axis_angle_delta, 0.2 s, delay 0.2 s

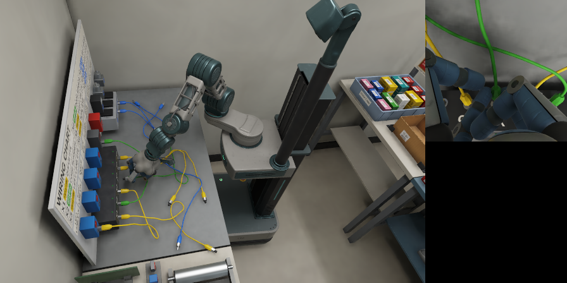R 554 182 884, 43 3 -90, 57 76 30, 33, tips 0 -31 128, -24 0 98, 0 21 154, -21 0 155. Base. Camera 415 835 1916, -15 -62 -77, -99 12 10

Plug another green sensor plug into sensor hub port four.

position: 1.2 0.2 -0.3; rotation: 0.57 -0.82 0.07 0.8; gripper: 1.8; thumb: 0.0 0.0 0.0; index: 0.0 0.0 0.0; middle: 0.0 -1.1 -0.5; ring: 1.1 0.0 -0.6
base: 0.0 0.0 0.0
